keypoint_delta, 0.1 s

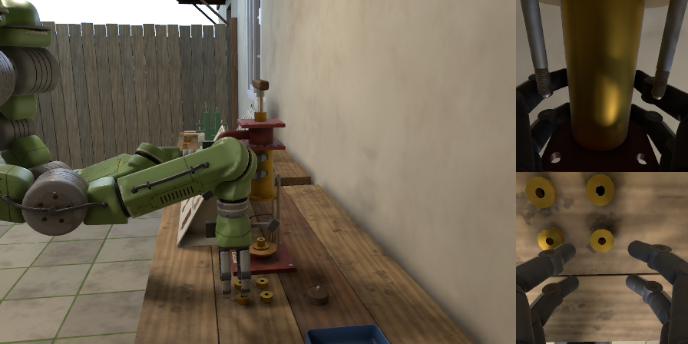R -48 434 772, 0 100 0, 14 0 -99, 47, tips 18 -31 146, 18 32 147, -18 32 147, -18 -32 147. L 5 230 970, 99 3 15, -15 0 99, 50, tips 19 32 146, 18 -34 146, -18 -34 146, -18 32 145. Base. Camera 482, 0 25 97, 100 0 0

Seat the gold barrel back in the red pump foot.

R499499500501501494500501504t500502500i500498500m500497500r500502500 L498526500503500485498500514t500462483i500554472m500554472r500448471 B500500500
